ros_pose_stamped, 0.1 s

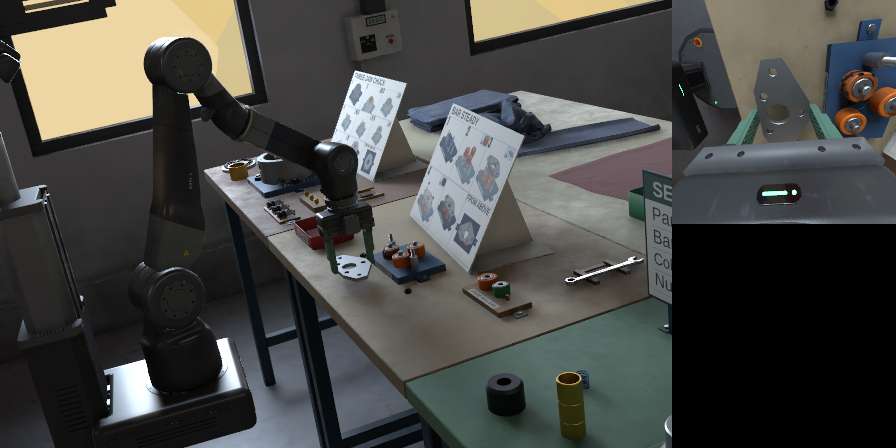R 448 71 46, 0 0 -100, 100 9 0, 72. Base. Camera 116 -1507 697, 18 93 -33, 95 -25 -17
pose: {position: {x: 0.4475, y: 0.0706, z: 0.0463}, orientation: {x: 0.674, y: 0.739, z: -0.002, w: 0.000}}
gripper: {position: 0.0717}
base: {forward: 0.0000, left: 0.0000, turn_left: 0.000}

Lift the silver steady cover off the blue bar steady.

pose: {position: {x: 0.4469, y: 0.0709, z: 0.0223}, orientation: {x: 0.673, y: 0.739, z: -0.001, w: 0.001}}
gripper: {position: 0.0617}
base: {forward: 0.0000, left: 0.0001, turn_left: 0.000}
